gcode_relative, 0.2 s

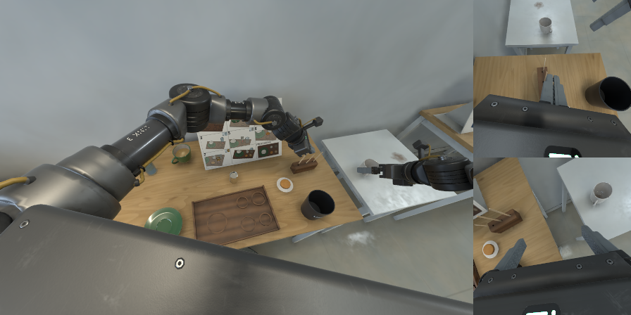R 533 -450 1044, 54 10 -84, 18 -98 0, 110. L 578 -209 1054, 21 -69 -70, -98 -18 -12, 1. Base. Head 11 54. Camera 121 13 1565, 57 12 -81, 20 -98 0

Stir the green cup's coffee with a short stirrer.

T2 G91 G1 X-3.5 Y33.4 Z11.2 A0.0 B0.3 C3.1 S0.0
